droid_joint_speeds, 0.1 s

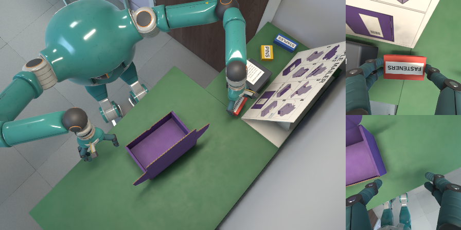R joints 151 76 -90 117 -71 89 -12, 473 -164 137, 21 -2 -98, -11 -99 0, 92, tips 0 -55 145, 12 54 147, -12 54 146. L joints 109 93 -62 99 -89 93 -29, 559 391 62, 19 9 -98, 45 -89 0, 81, tips 0 52 145, 12 -47 147, -12 -47 147. Torso joints 301. Base. Camera 813 -14 1159, -30 13 -95, 51 86 -4

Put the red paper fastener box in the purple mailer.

[0.00, 0.00, 0.00, 0.00, 0.00, 0.00, 0.00, 0.27, 0.000, 0.000, 0.000, 0.000, 0.000, 0.000, 0.000, 0.000, 0.000, 0.03, -0.01, 0.02, -0.02, 0.01, 0.05, 0.00, 0.47, 0.000, 0.000, 0.000, 0.000, 0.000, 0.000, 0.000, 0.000, 0.000, 0.000, 0.000, 0.000, 0.00]
